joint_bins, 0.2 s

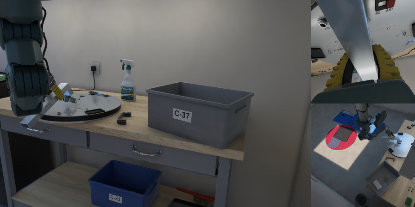R joints -56 -36 77 70 -31 -89 50, 357 230 106, 61 0 -79, -1 100 -1, 43. Torso joints 347. Base. Camera -540 -649 398, 90 35 -26, 37 -93 3

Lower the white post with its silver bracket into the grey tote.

133 131 139 132 127 109 121 91 128 128 128 128
